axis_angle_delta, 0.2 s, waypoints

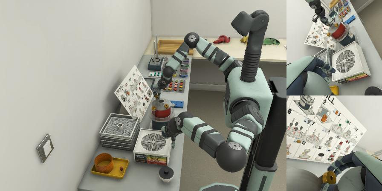R 528 -296 212, -1 -1 -100, 65 -76 0, 23, tips 13 22 104, 20 57 105, 5 57 105, -9 36 47. L 389 198 293, 0 0 -100, -49 87 0, 41, tips 13 -2 104, 12 -76 106, 5 -37 63, -8 -34 56. Base. Camera 303 1048 1118, 19 -81 -55, -98 -20 -5

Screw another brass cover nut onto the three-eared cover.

right position: 0.0 0.0 -0.1; rotation: 0.04 0.01 1.00 5.6; gripper: 2.4; thumb: 0.0 -0.1 0.0; index: 0.0 0.1 0.0; middle: 0.0 0.1 0.0; ring: 0.0 0.0 0.0
left position: 0.0 0.0 0.0; gripper: 4.1; thumb: 0.0 0.0 0.0; index: 0.0 0.1 0.0; middle: 0.0 0.0 0.1; ring: 0.0 0.0 -0.1
base: 0.0 0.0 0.0
